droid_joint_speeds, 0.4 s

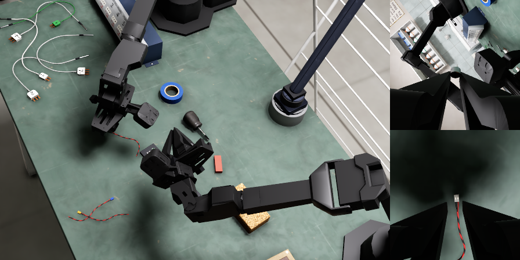R joints 39 36 74 -3 71 -85, 455 -159 28, 2 -5 -100, -82 -57 1, 15. L joints 34 32 86 92 75 -69, 388 16 188, -33 -94 -10, 65 -15 -75, 9. Camera 817 582 1227, -37 -43 -82, -84 53 10

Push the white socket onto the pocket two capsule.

[0.00, 0.04, 0.07, 0.00, -0.09, -0.08, 0.79, 0.00, 0.00, 0.00, 0.00, 0.00, 0.00, 0.94]
